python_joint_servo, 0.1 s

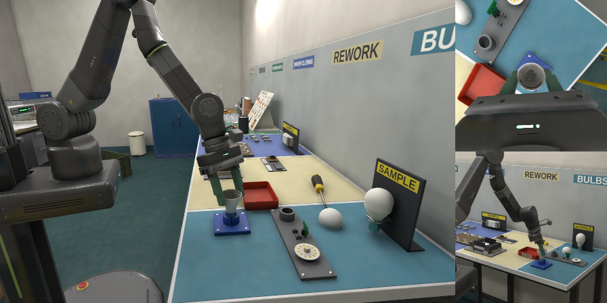R joints 29 45 99 -30 21 62, 479 -347 885, 16 -30 -94, -90 -43 -2, 55. Torso joints 480. Camera 309 -865 1169, 29 91 -29, 95 -31 -2
arm.servo_j([0.513, 0.793, 1.721, -0.526, 0.372, 1.081])
arm.gripper.move(0.055)
torso.move(0.480)

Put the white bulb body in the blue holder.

arm.servo_j([0.514, 0.806, 1.725, -0.550, 0.357, 1.104])
arm.gripper.move(0.050)
